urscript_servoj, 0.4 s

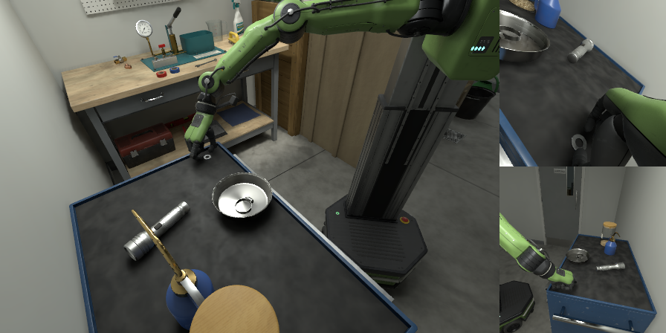R joints -54 93 45 33 113, 325 -747 2, 4 5 -100, 92 -39 2, 16, tips 17 25 107, 17 69 108, 6 44 74, -10 40 66. Torso joints 766. Camera 895 -473 491, -73 -17 -66, -18 98 -6
servoj([-0.9409, 1.6186, 0.7899, 0.5844, 1.9791])
rq_move(212)
set_thumb([0.017, 0.025, 0.107])
set_index([0.017, 0.069, 0.108])
set_middle([0.006, 0.044, 0.074])
set_ring([-0.010, 0.040, 0.066])
set_torso([0.766])

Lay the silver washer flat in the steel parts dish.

servoj([-0.9495, 1.6131, 0.8282, 0.5177, 2.0126])
rq_move(211)
set_thumb([0.018, 0.025, 0.107])
set_middle([0.006, 0.044, 0.075])
set_torso([0.767])
